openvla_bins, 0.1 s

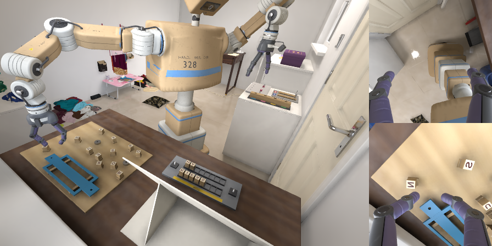R -539 78 693, -8 84 54, 96 -8 27, 38, tips 0 -28 146, 0 27 146. L 361 -249 832, -10 84 54, -84 22 -50, 126, tips 0 75 146, 0 -74 147. Base. Camera 1292, 10 -84 -54

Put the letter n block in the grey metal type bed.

121 128 129 126 129 130 77 128 128 128 128 128 128 128 128 128 128 128 128 255 128 128 128 128 128 128 128 128 128
